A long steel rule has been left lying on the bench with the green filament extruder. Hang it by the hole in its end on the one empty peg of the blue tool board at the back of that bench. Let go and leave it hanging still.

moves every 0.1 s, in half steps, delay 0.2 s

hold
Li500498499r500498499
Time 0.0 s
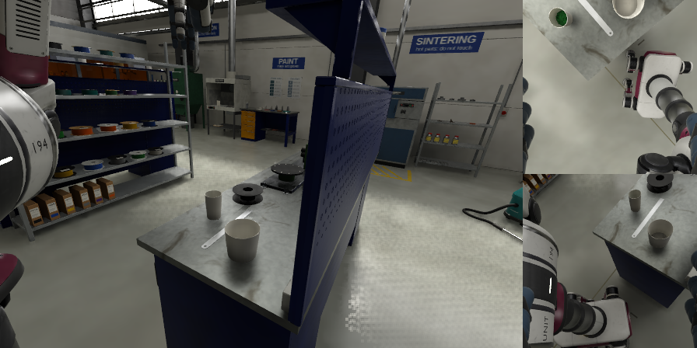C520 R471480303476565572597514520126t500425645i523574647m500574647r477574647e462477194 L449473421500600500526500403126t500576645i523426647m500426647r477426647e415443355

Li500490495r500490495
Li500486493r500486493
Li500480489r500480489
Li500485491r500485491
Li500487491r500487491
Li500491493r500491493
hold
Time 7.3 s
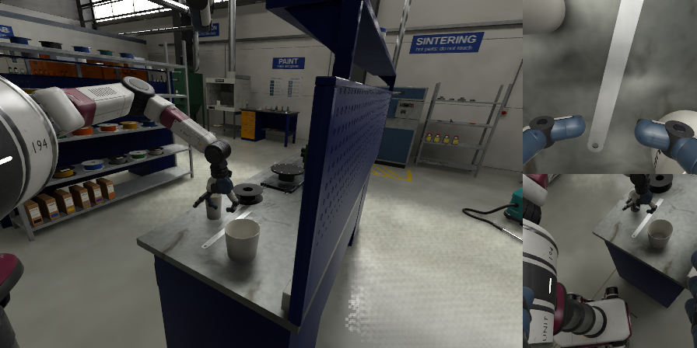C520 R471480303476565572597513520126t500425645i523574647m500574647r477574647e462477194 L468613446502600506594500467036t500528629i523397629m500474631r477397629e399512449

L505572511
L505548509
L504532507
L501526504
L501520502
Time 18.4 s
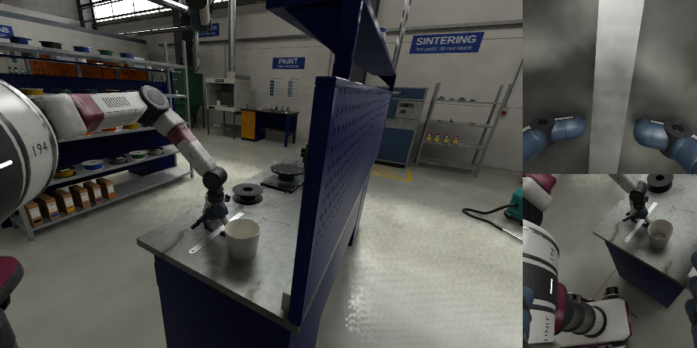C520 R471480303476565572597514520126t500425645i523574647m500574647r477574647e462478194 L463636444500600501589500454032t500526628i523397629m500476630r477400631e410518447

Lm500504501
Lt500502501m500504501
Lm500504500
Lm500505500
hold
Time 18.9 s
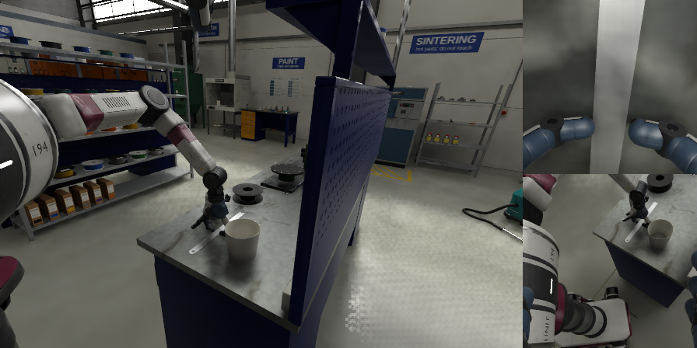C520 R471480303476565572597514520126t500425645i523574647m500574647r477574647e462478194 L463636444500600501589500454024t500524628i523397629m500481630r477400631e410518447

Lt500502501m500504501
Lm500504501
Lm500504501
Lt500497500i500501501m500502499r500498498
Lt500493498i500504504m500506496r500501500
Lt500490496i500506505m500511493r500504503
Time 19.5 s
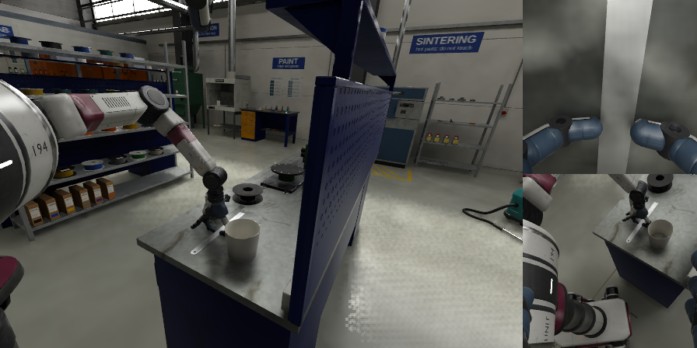C520 R471480303476565572597513520126t500425645i523574647m500574647r477574647e462478194 L463636445500600501589501454020t500525628i523397629m500487630r477400632e410518447

Li500507506m500513493r500507505
Lt500489497i500509507m500514493r500508506
Li500508506r500508506
Li500508506r500508506
hold
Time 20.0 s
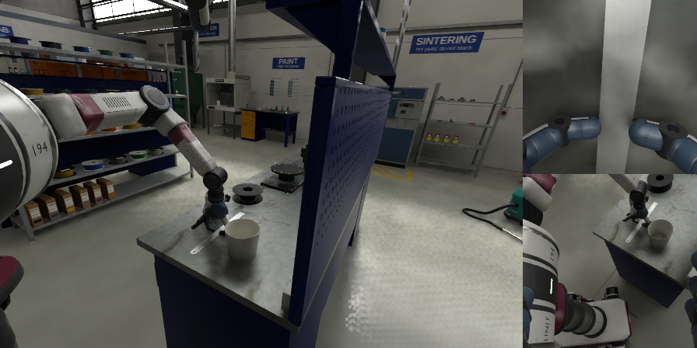C520 R471480303476565572597513520126t500425645i523574647m500574647r477574647e462478194 L463636445499600501589502454019t500523628i523403634m500486630r477403634e411518447

hold
L501502502i500507505m500516491
L501494502
L502486499
L502478499t500490494i500505504m500515491
L502464499
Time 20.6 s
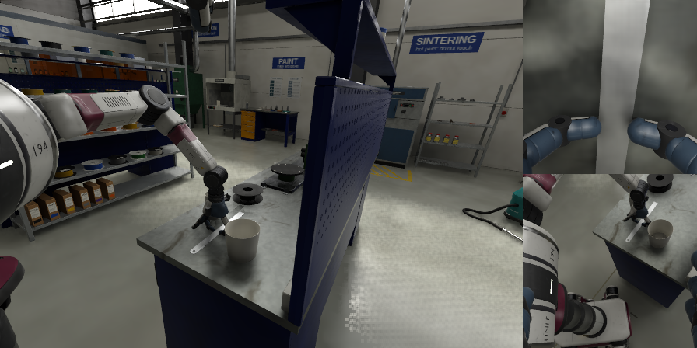C520 R471480303476565572597514520126t500425645i523574647m500574647r477574647e462478194 L463635445498600501589502454019t500523630i523407637m500486631r477408638e410518447

L500452500
L500440500
L500434500
L500436500
L500442500
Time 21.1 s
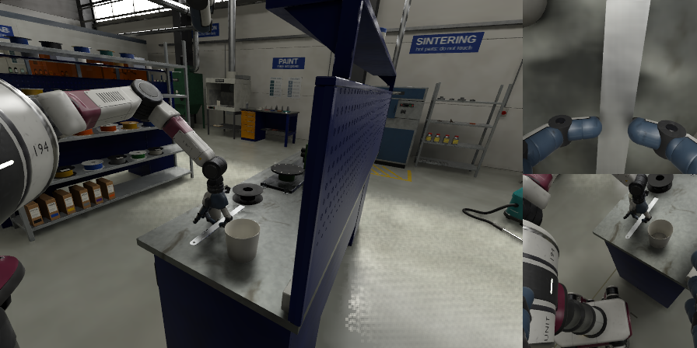C520 R471480303476565572597514520126t500425645i523574647m500574647r477574647e462478194 L463625445500600501589500454019t500523630i523414642m500486631r477414642e404513448

L499454498
L500468500
L500484500
hold
hold
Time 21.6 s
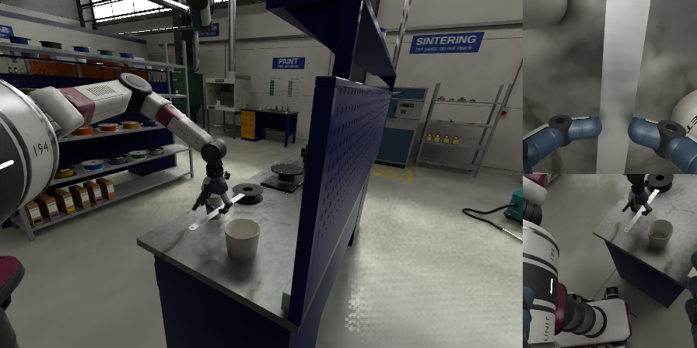C520 R471480303476565572597514520126t500425645i523574647m500574647r477574647e462478194 L463611445500600501589500454019t500523630i523414642m500486631r477414642e396509449

hold
L500488500501500496500
L500476500501500489500i500497498m500514492
L498456501503500481500
L498440499505498472500
L501428498505488464500
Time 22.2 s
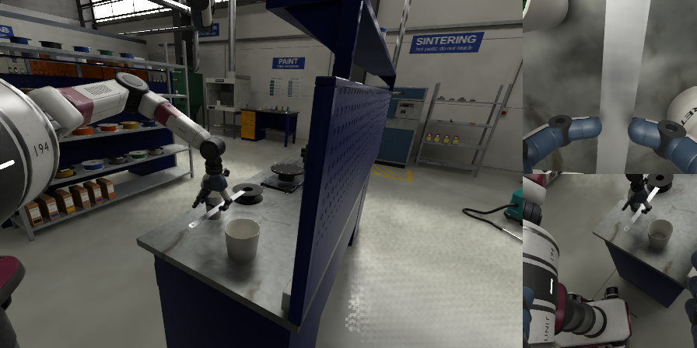C520 R471480303476565572597514520126t500425645i523574647m500574647r477574647e462478194 L463608445503600501589497454019t500523630i523414642m500486631r477414642e393509450

L505422496502480460500
L509422495496474462500
L512422497491474461500
L514424496488474462500e448586477
L515426496486474462500
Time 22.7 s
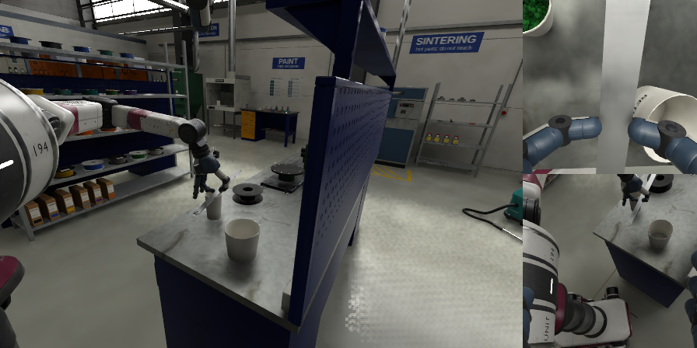C520 R471480303476565572597514520126t500425645i523574647m500574647r477574647e462478194 L464589444534594505589470465019t500523630i523413642m500486631r477414642e366528450

L520426497482476463500
L524428496478476465500e480524489
L529430494472478466500e486512493
L531432492469478469500e497506497
L535432492465480472500e499494502
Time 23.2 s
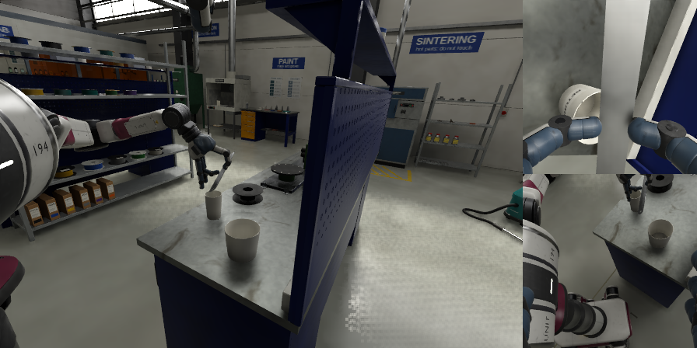C520 R471480303476565572597514520126t500425645i523574647m500574647r477574647e462478194 L470569443562578504578438492019t500523630i523413641m500486631r477414642e357544445

L539434491464480475500e508478508
L543436490461482479500e516472512
L544438488458482484500e521458515
L546440487458484491500e528442517
L548442487455484496500e536432517
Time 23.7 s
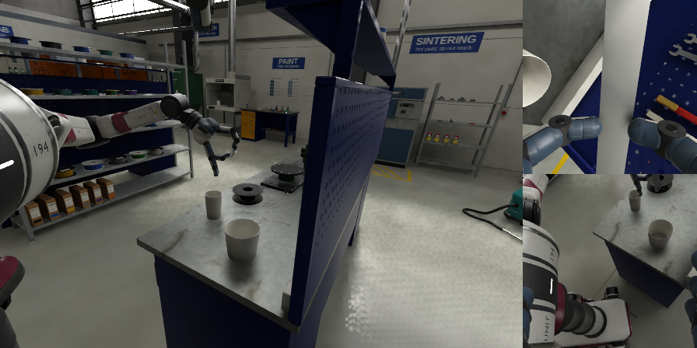C520 R471480303476565572597514520126t500425645i523574647m500574647r477574647e462478194 L480551441579561495560425527019t500523630i523413641m500486631r477414642e358541446

L550444486455484502500
L550448484456486508500
L550450484459486515500
L548454485461486523500
L545458484465484530500
